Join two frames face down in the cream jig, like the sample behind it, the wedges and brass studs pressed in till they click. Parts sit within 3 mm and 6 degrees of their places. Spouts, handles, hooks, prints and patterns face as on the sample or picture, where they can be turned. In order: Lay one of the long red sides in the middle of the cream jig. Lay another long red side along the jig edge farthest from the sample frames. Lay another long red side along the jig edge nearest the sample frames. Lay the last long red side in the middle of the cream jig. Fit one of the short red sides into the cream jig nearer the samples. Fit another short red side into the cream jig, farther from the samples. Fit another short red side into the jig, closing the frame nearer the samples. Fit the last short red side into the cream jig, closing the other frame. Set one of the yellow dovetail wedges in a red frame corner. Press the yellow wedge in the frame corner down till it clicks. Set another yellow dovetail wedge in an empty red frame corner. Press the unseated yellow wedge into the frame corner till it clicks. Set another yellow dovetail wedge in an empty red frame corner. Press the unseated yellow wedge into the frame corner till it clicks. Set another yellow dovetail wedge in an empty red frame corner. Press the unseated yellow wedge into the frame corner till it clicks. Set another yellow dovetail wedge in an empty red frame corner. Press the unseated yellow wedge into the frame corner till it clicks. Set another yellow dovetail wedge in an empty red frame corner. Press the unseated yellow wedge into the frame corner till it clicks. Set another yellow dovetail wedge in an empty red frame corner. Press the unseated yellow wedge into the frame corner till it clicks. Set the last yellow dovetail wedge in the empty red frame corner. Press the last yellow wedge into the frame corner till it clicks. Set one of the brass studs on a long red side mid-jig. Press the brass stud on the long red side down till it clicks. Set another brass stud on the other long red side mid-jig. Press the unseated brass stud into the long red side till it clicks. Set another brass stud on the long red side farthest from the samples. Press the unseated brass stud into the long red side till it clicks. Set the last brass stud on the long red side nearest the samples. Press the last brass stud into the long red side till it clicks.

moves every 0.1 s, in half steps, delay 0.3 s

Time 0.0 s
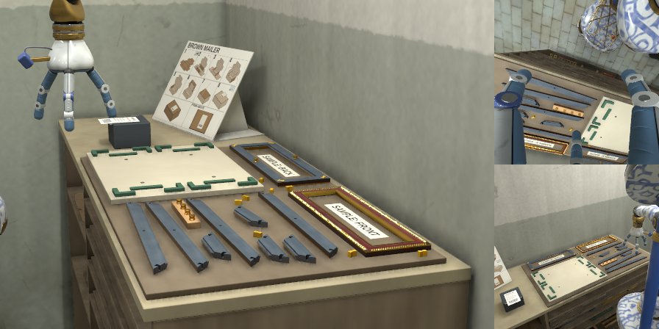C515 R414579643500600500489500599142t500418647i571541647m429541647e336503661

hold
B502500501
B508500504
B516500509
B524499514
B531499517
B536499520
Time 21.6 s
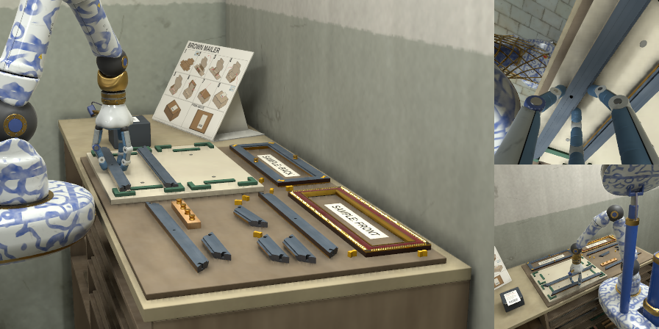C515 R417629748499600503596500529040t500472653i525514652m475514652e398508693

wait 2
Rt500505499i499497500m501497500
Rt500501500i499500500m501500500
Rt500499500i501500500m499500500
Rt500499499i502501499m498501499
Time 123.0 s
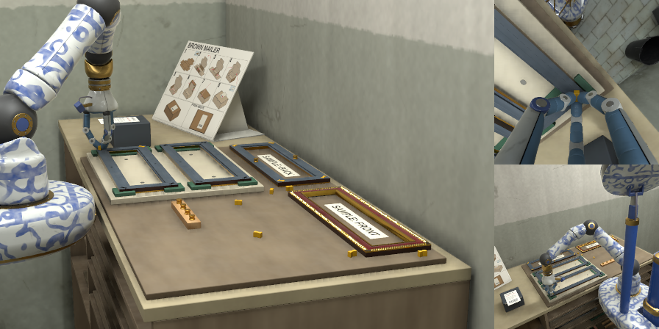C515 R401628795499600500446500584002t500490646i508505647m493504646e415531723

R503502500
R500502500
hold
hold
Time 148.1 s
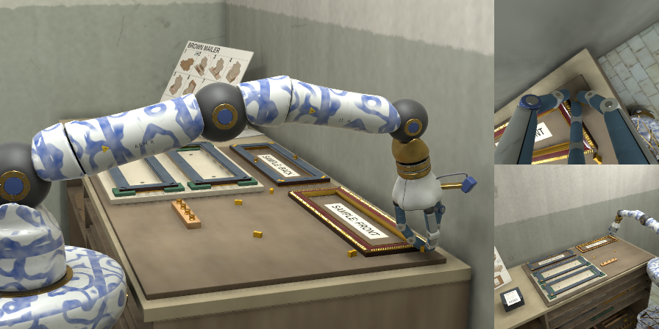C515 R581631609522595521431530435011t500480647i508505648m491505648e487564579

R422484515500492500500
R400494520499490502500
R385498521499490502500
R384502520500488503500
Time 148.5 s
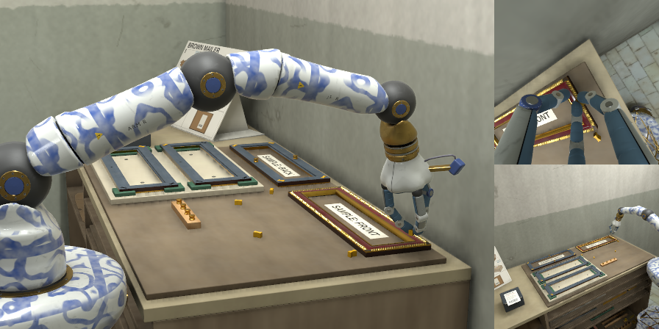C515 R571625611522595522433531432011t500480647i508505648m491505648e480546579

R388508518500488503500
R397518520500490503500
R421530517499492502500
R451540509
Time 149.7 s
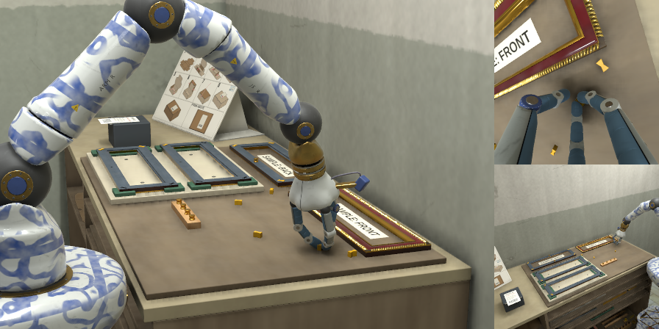C515 R534635618519595524442531425011t500480647i508505648m491505648e462525579

R500500500i499500500m500500501
Rt500499500i501500500m499501500
Rt500498500i501501500m499501500
Rt500497500i501502499m498502499
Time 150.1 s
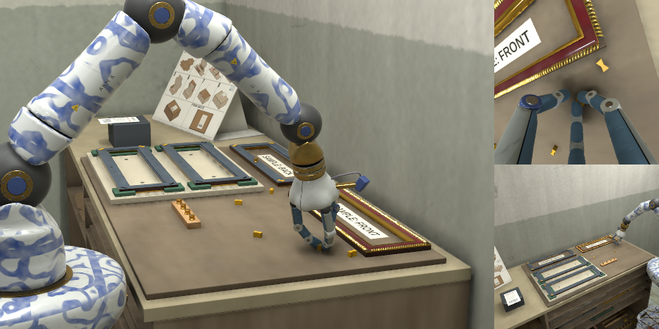C515 R534635618519595524442531425011t500480647i509505648m491505648e462525579

Rt500496500i502502500m497502500
Rt500492500i511507499m489507499
Rt500495500i514509499m486508499
Rt500499500i513508498m487508498
Rt500503500i509506499m490506499
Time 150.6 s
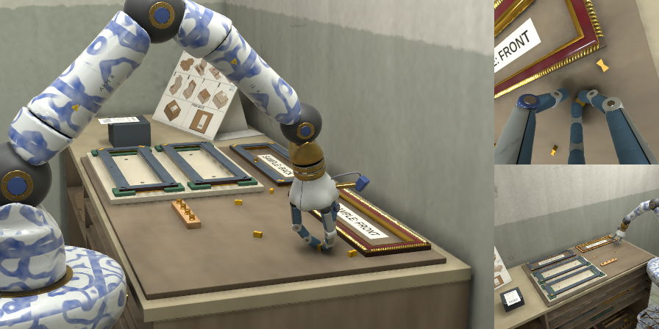C515 R534635618519595524442531425017t500476647i511506647m489506647e462525580

R500496500t500504500
R500490500t500504500m497502501
R503482503485500511500t500502500i498499501m503499501e505510519
R505476504460500532500i495497501m505497501
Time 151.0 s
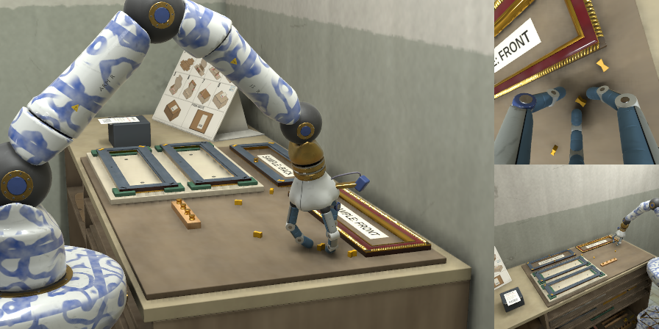C515 R534635618519595524442531425039t500474647i524514645m475514645e462525580

R505480504455500535500m506497501
R502488504472500518500
hold
Ri499499500
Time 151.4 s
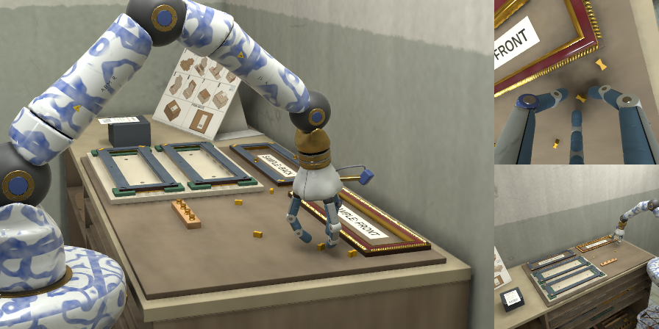C515 R535631619505600507439509421035t500476647i523514646m477514646e465532588

hold
R500500500500496500500t500501500i499499500m500499500
R500500497500490500500
R498500496500472500500
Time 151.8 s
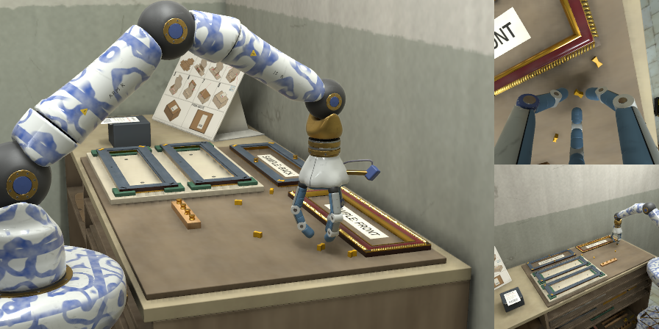C515 R534630618500600499439500421031t500476647i521512646m480512647e466533590

R495500496500448500500
R494498495500428500500
R495498493500414500500
R495500493502414501500
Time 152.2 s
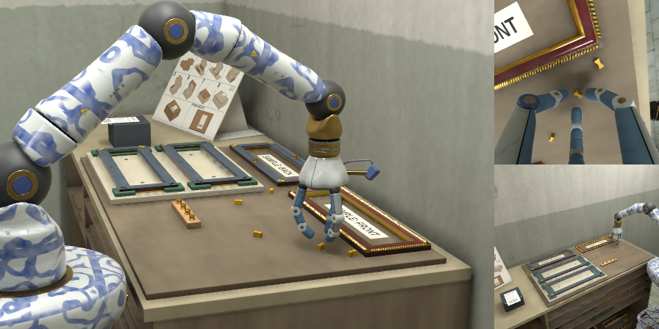C515 R534631618500600499452499412030t500477647i520512646m480511647e466533589

R495500493502420501500
R497502495500438500500
R497504497500462500500
R498504499500482500500
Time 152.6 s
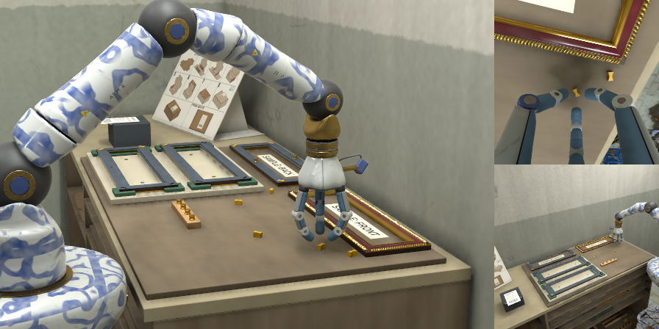C515 R533631617500600500512500401030t500477647i520511646m480511647e467531584

hold
R500498500
hold
hold
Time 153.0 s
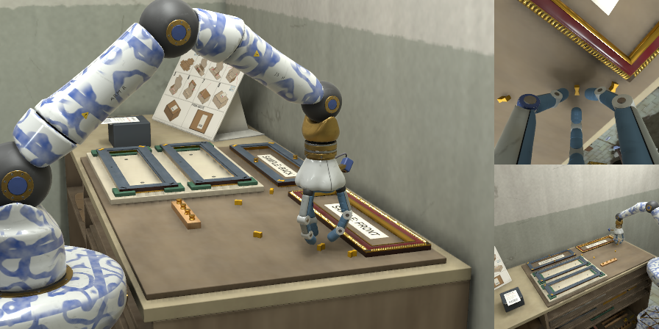C515 R533631616500600500537500407030t500477647i520511646m480511647e468531583

R500512500499500502500t500505500i496498500m505497500
R502522501499498502500
R502522501t500505500i496498500m505497500
R500514500t500505500i496498500m506497499
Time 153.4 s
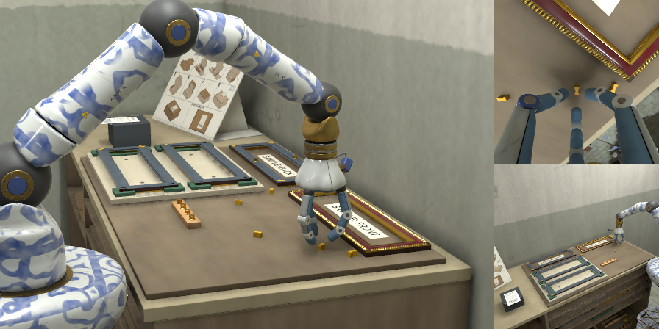C515 R532632616499600500537500407028t500478647i519511646m480511647e468532583

Rt500505500i496498500m505497500
R500502500t500505500i496497500m505497500
Rt500505500i496497500m505498500
Rt500505500i496497500m505497500
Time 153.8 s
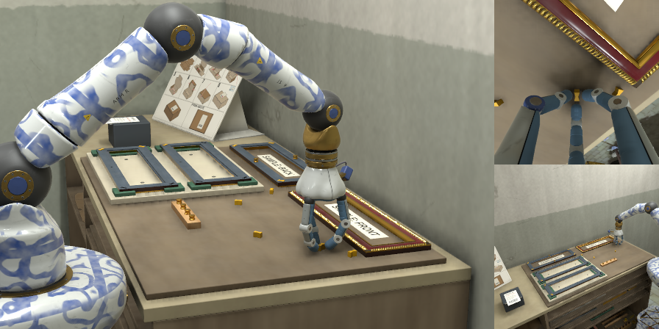C515 R533635617499600499538500407014t500485647i514509647m487507647e469534584

Rt500505500i496498500m505497500
Rt500501500i499500500m505497500
Rt500503498i496497497m505497497
Rt500506496i492495495m508496494
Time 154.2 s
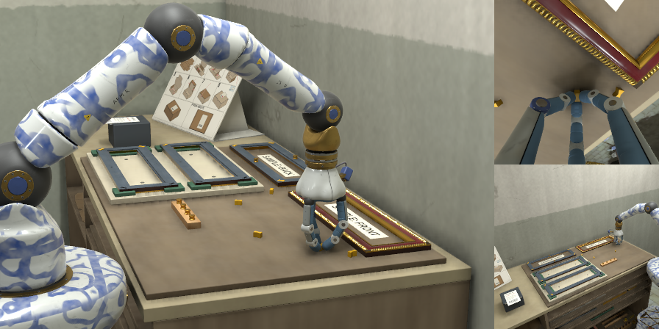C515 R533635617499600499538500407005t500490647i511506647m492505648e469534584

Rt500507496
Rt500505498i494497497m505497497
R501498498m504497497
R500488500
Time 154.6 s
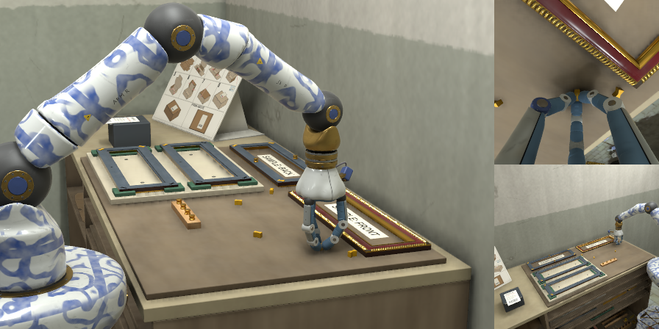C515 R533635617499600499538500407002t500491646i510506646m494504646e469534584

R500478500
R499466502
R496458505
R480464520500498500500
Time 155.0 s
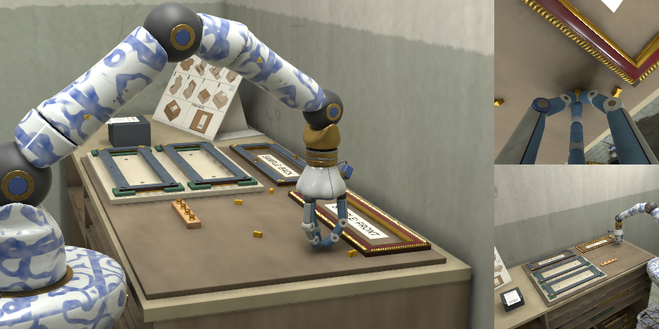C515 R533633617499600500538500407003t500491647i510506646m493504646e469533584

R464476540e479482506
R443488565500496500500
R428496583500496500500i495495497
R419498594500494500500
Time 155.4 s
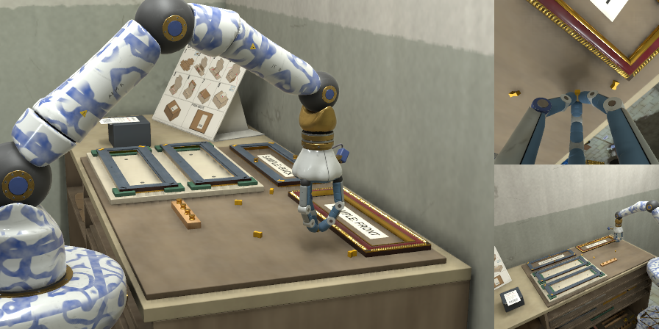C515 R529626621500600500538500408003t500491647i510506646m493504646e465529584

R419500594
R418500595502496501500
R418500595502494501500
R418500595500494500500
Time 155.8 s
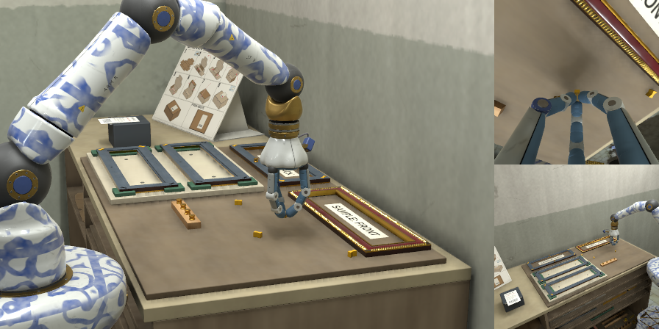C515 R512625640500600499542499409003t500491647i510505646m493504646e457526592

R418500595500494500500
R416500594
R416498594502496501500
R420498592502494501500t500505497m504498498e479524547
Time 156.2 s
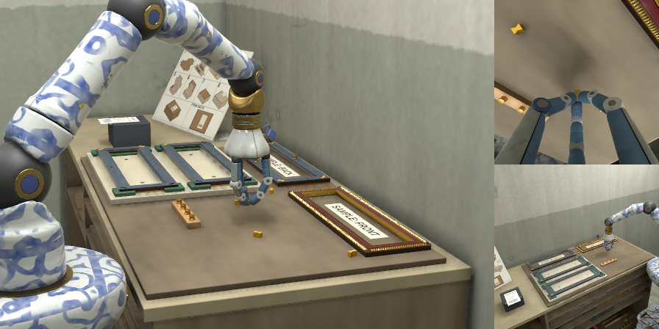C515 R494625661500600499546499411003t500491647i510505646m493504646e451527602

R419500594500494500500e479530550
R418500595500494500500
R418500595502494501500
R420500589503496500500
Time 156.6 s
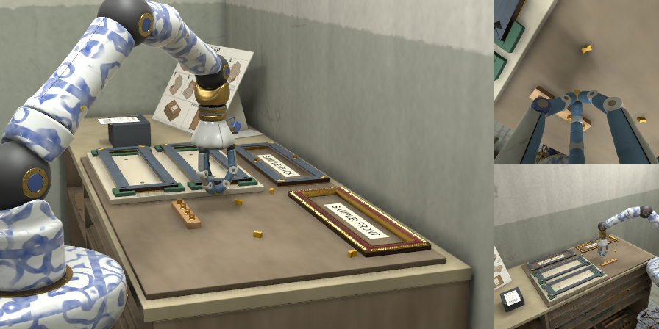C515 R476625682500600499549499413003t500491646i510505646m493504646e445532613

R428500580501496498500
R446500562
R468504538502498501500
R486504517
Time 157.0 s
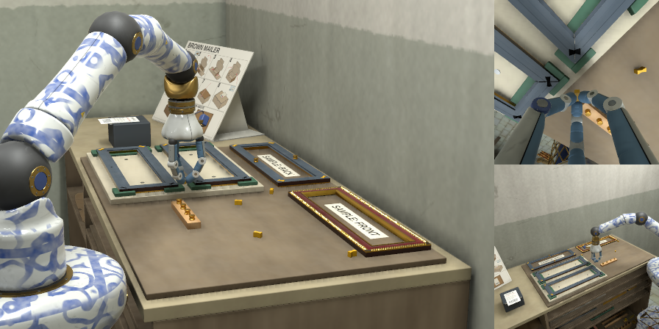C515 R459625702500600499552499415003t500491646i510505646m493504646e438542626

R496504505
hold
hold
R500500500
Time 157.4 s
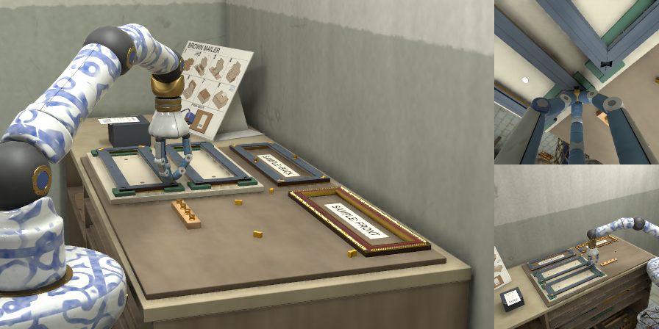C515 R455626707500600499553500415003t500491646i510505646m493504646e436547630

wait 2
R499504502500508500500i493496497m503497499
R499508502500514500500
R499508502500510500500
R499504502
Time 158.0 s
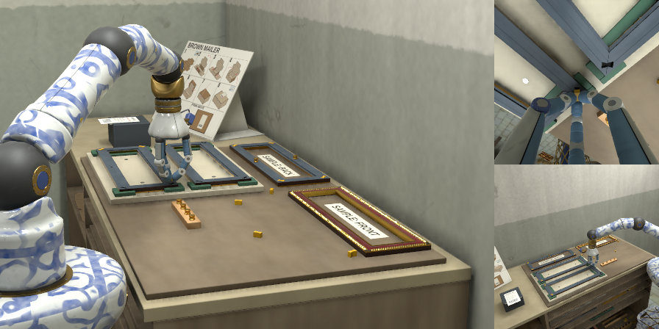C515 R455627707500600500551500414003t500492646i510506646m493504646e435547630

R501502498
R504502495
R500502497
R496502499
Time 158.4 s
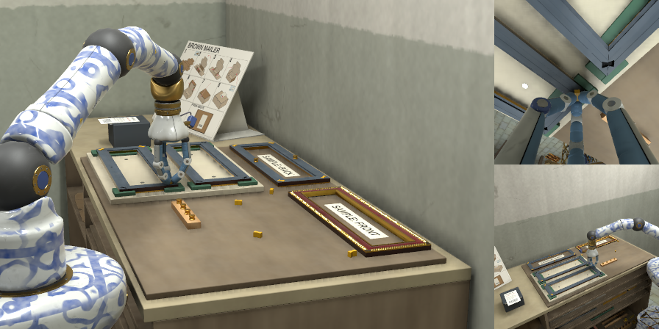C515 R454628707500600500547500412003t500491646i510506647m493504647e435547630

R497502500i494495496m504498498
R501504498i493494495m505498497
Rt501506497m505497497
R500502500t501506497i492493495m506497496
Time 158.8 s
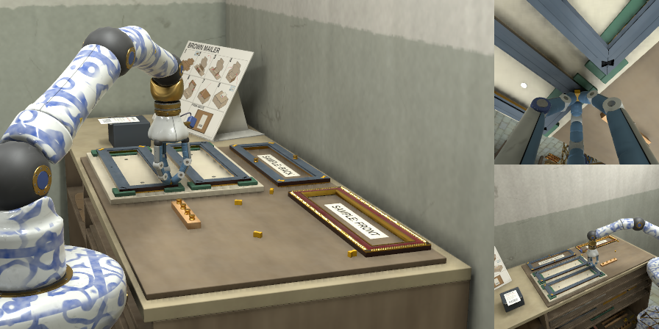C515 R454628707500600500547500412002t500491646i510506647m493504647e435547630

Rt501506497
Rt501506497
Rt501505498i494495497m504497498
Rt500502499i498498499m501499499
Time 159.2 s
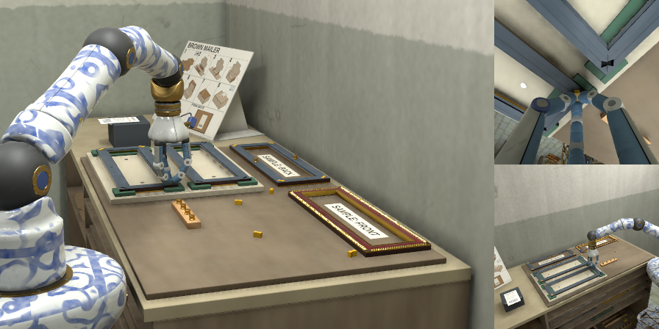C515 R455629707500600500547500412002t500491646i510505646m494504646e435547630

Rt500499500i500501500m499500500
Rt500499500i501501500m499501500
R500500500t500498500i502501500m499501500
Rt500498500i502501500m498501500
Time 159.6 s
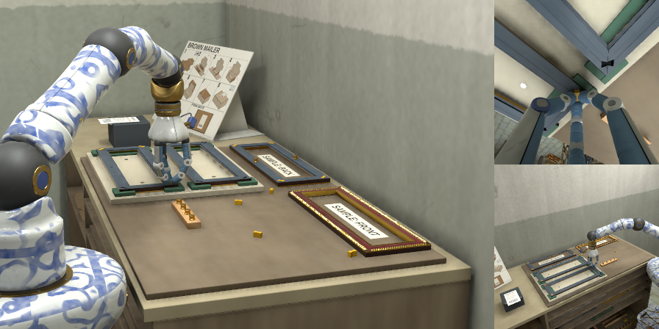C515 R455629707500600500547500412004t500491646i510506647m493504646e435547630

Rt500498500i502501500
Rt500498500
hold
hold
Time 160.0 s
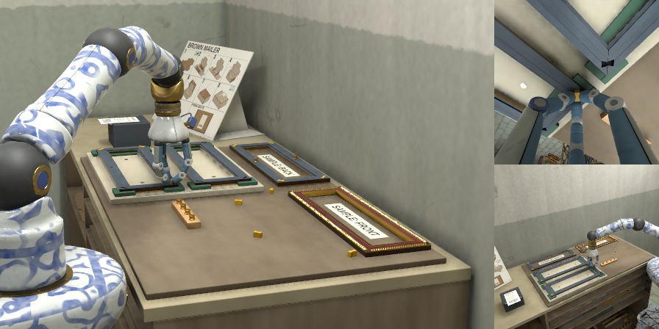C515 R455629707500600500547500412008t500489646i512507646m491505646e435547630

hold
R506494505t500504500i496498500m504498500
R514490509
R510494506t500505500i496498500m504498500
R503502503t500504500i496498500m504498500
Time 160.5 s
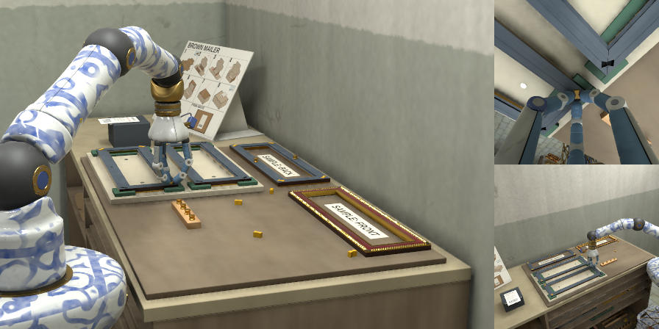C515 R455628708500600500547500412008t500488646i512507646m491505646e435548631

R500510500t500505500i496498500m503498500
R500518500i495497500
R500528500t500502499i498499499m502498499
R500538500t500506497i492495495m508494496
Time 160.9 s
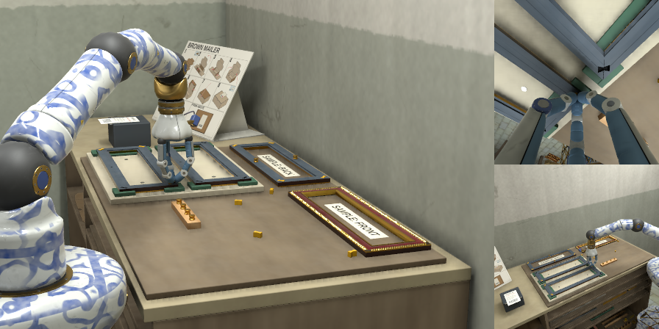C515 R456628709500600500547500412000t500493647i509505647m495504647e436549631

R500538500t500510494i487492491m512491492
Rt500512494i484491490m515489491
hold
R503536500
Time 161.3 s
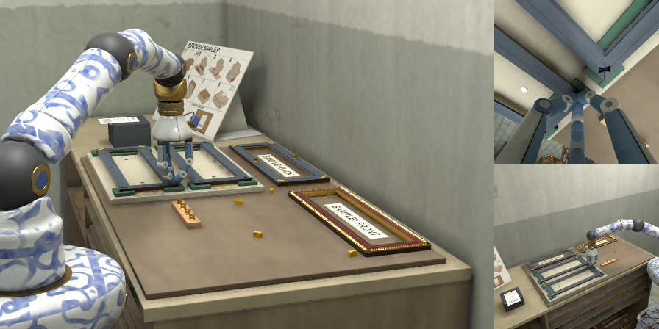C515 R456628708500600501547501412000t500494646i508504647m496505646e436549631

R503532500i485492491m514489492
R503514500t500506497i490495494m508493495
R503496500t500497499i500500498m498499499
R503488500t500490500i506504499m491503500
R504482495t500491500i506504500m491504500
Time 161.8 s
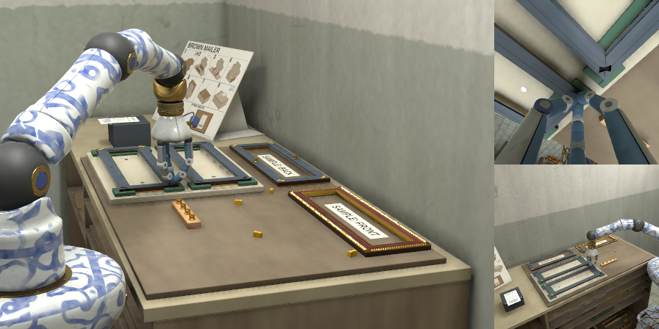C515 R456628708500600500547501412000t500494646i507504647m496504646e436549631

R518486479500502500500
R537494458500504500500i503502501m496502501
R560496435500508500500
R573498415500510500500
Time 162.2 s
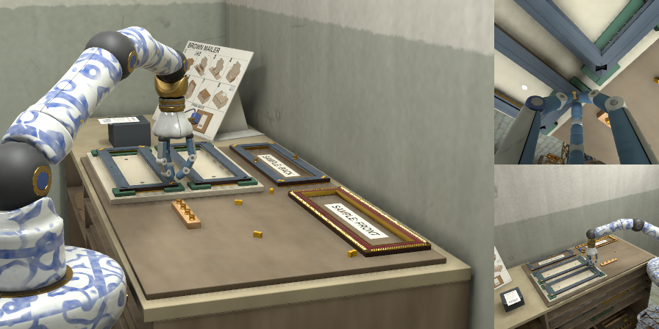C515 R458626707500600500547500411014t500484646i513507646m488507646e436547630

R583500408500510500500e539452438
R585500404500510500500e540460440
R584500406498510499500
R585498404498510499500
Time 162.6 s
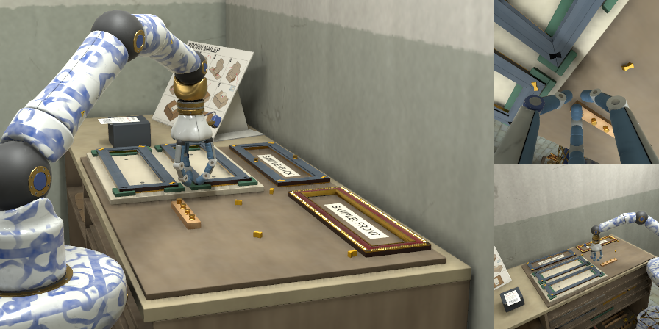C515 R473626690500600500541500409016t500484646i514508647m486508647e443536618

R585500404499510502500
R585500404499510502500
R587500406498510499500
R584500406498510499500
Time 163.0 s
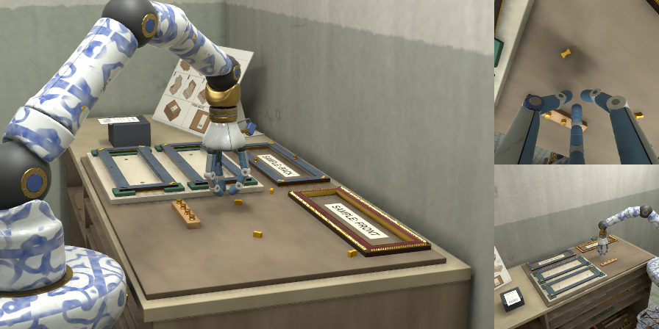C515 R491626669500600500533500406016t500484646i514508647m486508647e450530607

R584500406500510500500
R585498404500510500500
R585498404498510499500e537508456
R584500406498510499500
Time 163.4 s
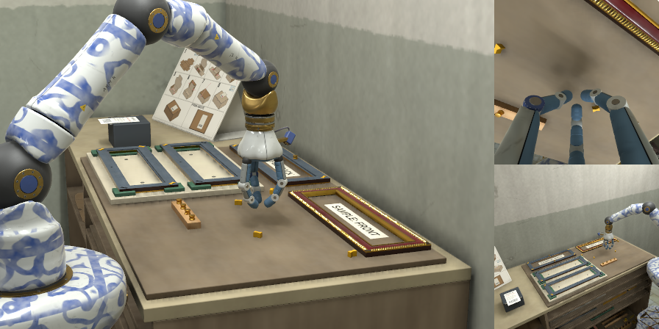C515 R510626648500600500526500403016t500484646i514508647m486508647e457528597

R585500407500510500500
R585500407500510500500
R581500409500510500500
R573504415498508499500
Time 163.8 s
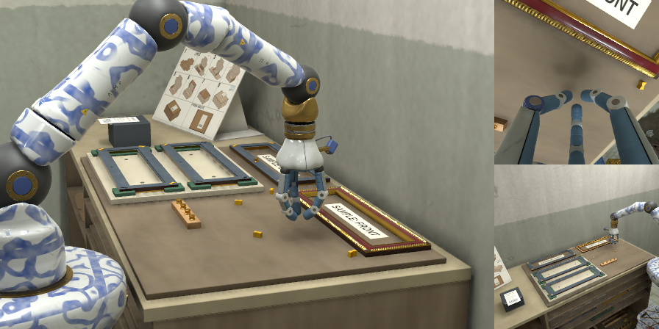C515 R529625627500600500519500402016t500484646i514508647m486508647e465531588

R554514438498506499500
R534522463498504499500
R517524483
R505522494
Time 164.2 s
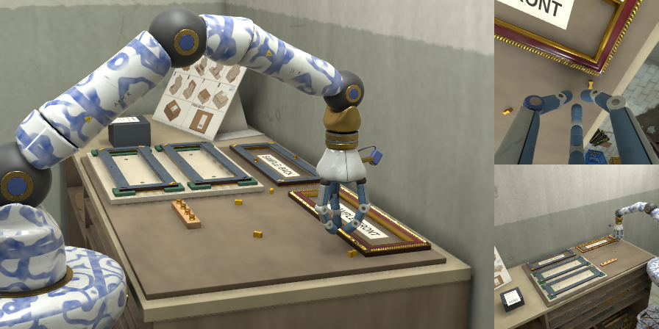C515 R544627610499600500513500401016t500484646i514508647m486508647e473537582

hold
hold
R499500502
hold
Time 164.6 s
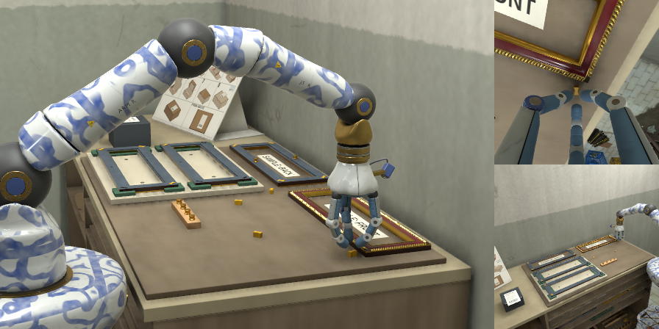C515 R546631608500600500512500401016t500484646i514508647m486508647e475539581

R500502500
R500510500502502501500
R500520500
R500522500
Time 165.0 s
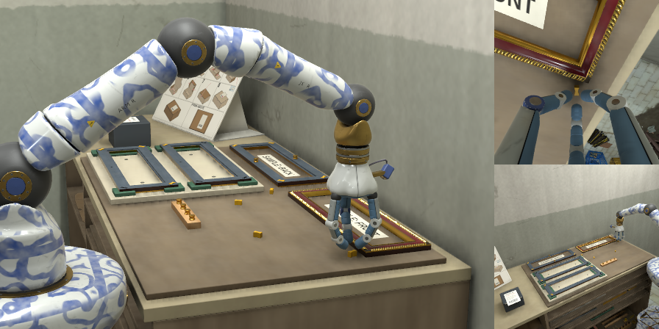C515 R546631608500600500512500401016t500484646i514508647m486508647e475539581

R500516500
hold
R500502500
hold
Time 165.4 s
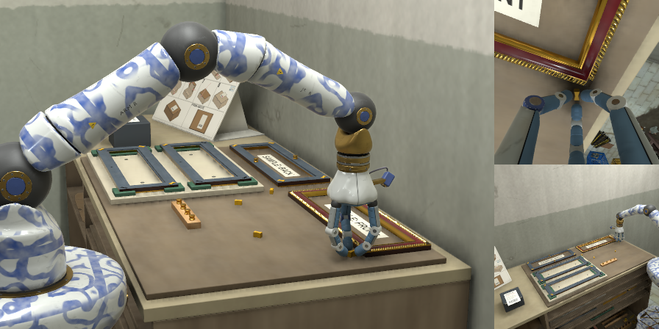C515 R546635608499600500511500401016t500484646i514508647m486508647e476541581

hold
Rt500502500i497499500m502499500
Rt500504500i495498500m504498500
Rt500504500i495497500m504497500
Rt500504500i495497500m504497500
Rt500504500i495497500m505497500
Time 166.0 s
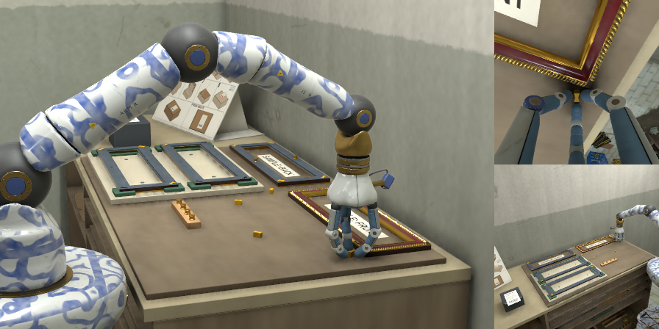C515 R546636608499600500511500401014t500485646i513508647m487508647e476541581

Rt500499500i499499500m505498500
Rt500501500i498498499m501500500
Rt500504498i494496496m505497497
Rt500509496i489494494m508495494
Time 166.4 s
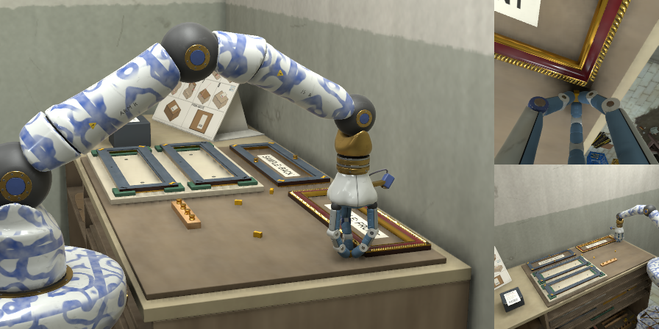C515 R546636608499600500511500401005t500489647i509505648m491505647e476541581

Rt500508496i490494494
hold
hold
R500488500m507496496
